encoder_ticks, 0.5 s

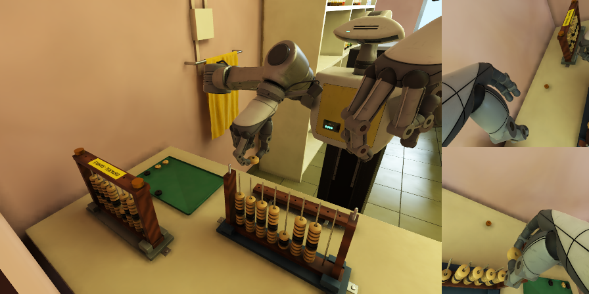R joints 96 42 -64 109 68 -101 92, 653 -31 276, 0 0 -100, 99 -17 0, 11, tips 17 32 122, 18 69 123, 7 48 69, -11 46 62. L joints 97 58 -47 84 91 -91 21, 702 211 433, 0 0 -100, -87 50 0, 54, tips 13 -16 134, 26 -86 135, 6 -86 135, -11 -44 71. Torso joints 592. Base. Camera 1015 250 577, -59 -64 -49, -71 70 -6
3136,2527,1323,3286,2821,893,3095,11,17,32,122,18,69,123,7,48,69,-11,46,62,3156,2710,1518,3006,3081,1013,2287,54,13,-16,134,26,-86,135,6,-86,135,-11,-44,71,592,0,0,2048

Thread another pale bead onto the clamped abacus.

3168,2383,1300,3227,2798,950,3061,0,16,35,121,19,65,122,7,48,69,-11,46,62,3155,2710,1518,3007,3081,1014,2287,54,12,-15,134,26,-86,135,7,-86,135,-11,-44,72,592,0,0,2048
